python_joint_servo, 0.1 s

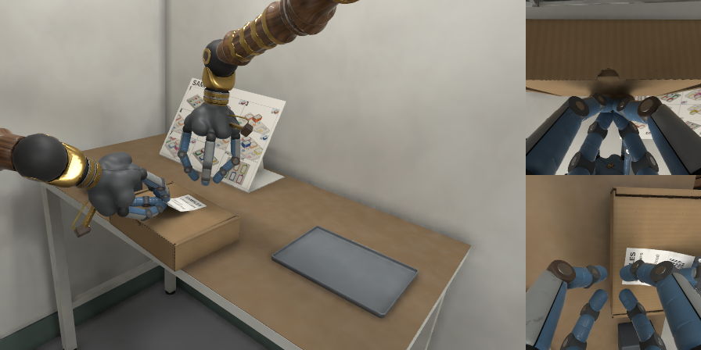R joints 32 73 -114 84 81 -66 -59, 663 -129 927, -10 4 -99, -43 90 8, 32, tips 0 -26 179, 26 0 179, 0 26 179, -26 0 178. L joints 64 28 -136 106 -35 -58 28, 539 -76 900, 79 -28 -54, -12 80 -59, 3, tips 0 11 179, 12 0 180, 0 -11 180, -12 0 180. Torso joints 560. Base. Camera -150 -555 1319, 87 30 -38, 36 -93 9
right.servo_j([0.565, 1.279, -1.989, 1.464, 1.409, -1.155, -1.038])
right.gripper.move(0.032)
right.move_thumb(0.000, -0.026, 0.179)
right.move_index(0.026, 0.000, 0.179)
right.move_middle(0.000, 0.026, 0.179)
right.move_ring(-0.026, 0.000, 0.178)
left.servo_j([1.121, 0.484, -2.378, 1.843, -0.618, -1.005, 0.488])
left.gripper.move(0.003)
left.move_thumb(0.000, 0.011, 0.179)
left.move_index(0.012, 0.000, 0.180)
left.move_middle(0.000, -0.011, 0.180)
left.move_ring(-0.012, 0.000, 0.180)
torso.move(0.560)
base.move(0.000, 0.000, 0.000)

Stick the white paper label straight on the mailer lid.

right.move_thumb(0.000, -0.026, 0.180)
right.move_middle(-0.001, 0.026, 0.179)
left.servo_j([1.122, 0.460, -2.376, 1.834, -0.634, -1.029, 0.494])
left.gripper.move(0.000)
left.move_thumb(0.000, 0.005, 0.177)
left.move_index(0.005, 0.000, 0.176)
left.move_middle(0.000, -0.004, 0.176)
left.move_ring(-0.004, 0.000, 0.176)
